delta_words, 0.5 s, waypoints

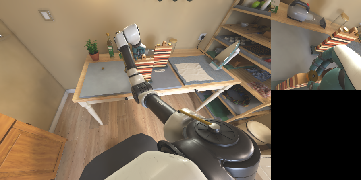R 17 373 620, -1 100 0, 43 1 90, 18, tips 14 30 124, 24 64 125, 6 63 125, -9 40 60, -21 40 54. Base. Head -29 49. Camera 666, 1 78 63, 100 -2 0

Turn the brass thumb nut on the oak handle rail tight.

R away 1 ccw 14 tipright 1 open 5t500497500i500504500m500503500r500500500l500500500 B500500500
